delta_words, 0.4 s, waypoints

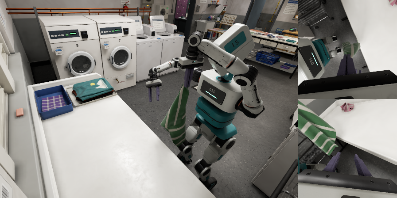R 88 742 1061, 6 65 -75, -83 45 33, 58. L 248 437 795, 5 100 3, -94 5 -33, 3. Base. Camera 1731, 3 57 82, 100 -6 0

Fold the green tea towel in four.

L right 0 close 1 B500500500
